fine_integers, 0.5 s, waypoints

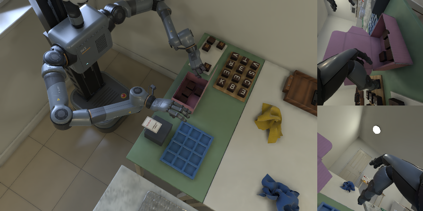R 723 -42 244, 85 14 -50, 50 7 86, 96, tips 17 -13 122, 29 106 123, 6 107 125, -18 107 121. L 638 319 108, 53 32 -79, -61 79 -9, 38, tips 17 -9 124, 27 -83 125, 6 -44 74, -13 -41 66. Base. Camera 847 -447 1197, -22 36 -91, 79 61 5
72317,-4220,24410,14839,17265,10002,9600,1689,-1274,12193,2906,10599,12348,560,10704,12460,-1798,10686,12106,63785,31942,10838,-8394,23417,1682,3756,1711,-935,12384,2685,-8317,12526,560,-4364,7433,-1315,-4058,6579,0,0,0

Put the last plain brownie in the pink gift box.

72322,-4237,24439,14838,17262,10000,9600,1682,-1267,12195,2905,10594,12351,560,10697,12462,-1797,10676,12109,57953,50466,8642,-15518,20073,3204,3764,1717,-943,12387,2697,-8389,12524,560,-4369,7476,-1335,-4058,6598,-3,1,1
